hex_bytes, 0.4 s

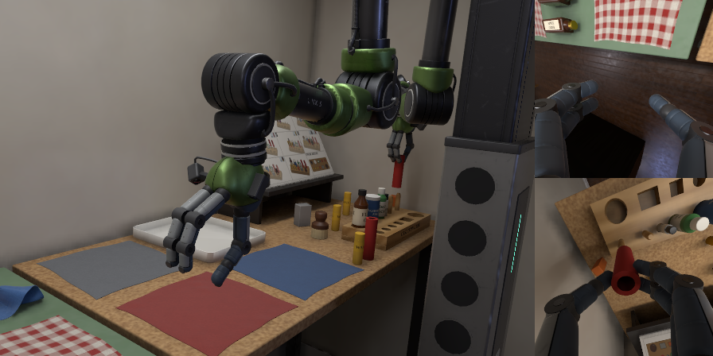R 461 204 1571, -1 100 -2, -78 -2 -62, 21, tips 0 -19 145, 12 19 147, -12 19 146. L -69 223 558, -32 86 -40, 53 52 67, 60, tips 0 39 145, 12 -38 146, -12 -38 146. Base. Camera 1226, 1 19 98, 100 -6 0

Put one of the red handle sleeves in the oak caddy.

8197E385D800800800F3880080080080080080080080080080080080080080080084B800800800800800800800800800800800800
